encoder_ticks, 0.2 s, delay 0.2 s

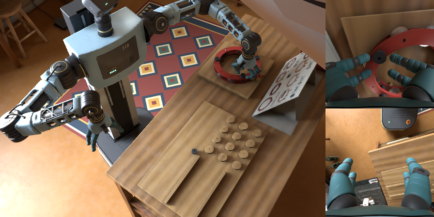R joints 89 72 -69 133 103 -104 -28, 355 -240 214, 0 0 -100, 0 100 0, 112, tips 19 -66 131, 19 66 131, -19 66 131, -19 -66 131. L joints 23 88 -33 93 88 -79 14, 415 518 57, 0 0 -100, -98 -18 0, 34, tips 19 25 109, 19 -25 110, -19 -24 109, -19 25 109. Torso joints 639. Base. Camera 1030 -386 1248, -49 31 -81, 62 78 -7
3056,2866,1262,3560,3216,862,1735,112,19,-66,131,19,66,131,-19,66,131,-19,-66,131,2307,3055,1673,3107,3047,1148,2208,34,19,25,109,19,-25,110,-19,-24,109,-19,25,109,639,0,0,2048

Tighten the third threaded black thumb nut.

3056,2866,1262,3560,3216,862,1735,112,19,-66,131,19,66,131,-19,66,131,-19,-66,131,2278,3112,1658,3174,3077,1193,3012,34,19,25,109,19,-25,110,-19,-24,109,-19,25,110,639,0,0,2048
